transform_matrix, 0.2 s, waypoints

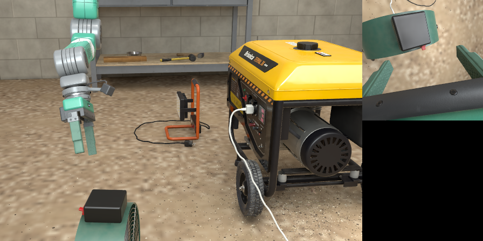R 451 14 526, 45 14 -88, 89 -13 43, 110. Base. Camera 1379 142 912, -94 11 -32, 11 99 0
matrix: 0.052 0.893 0.448 0.451 0.982 -0.128 0.141 0.014 0.184 0.432 -0.883 0.526; gripper: 0.110
base: 0.000 0.000 0.000

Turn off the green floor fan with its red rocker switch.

matrix: 0.063 0.891 0.450 0.449 0.985 -0.128 0.116 -0.003 0.161 0.436 -0.885 0.523
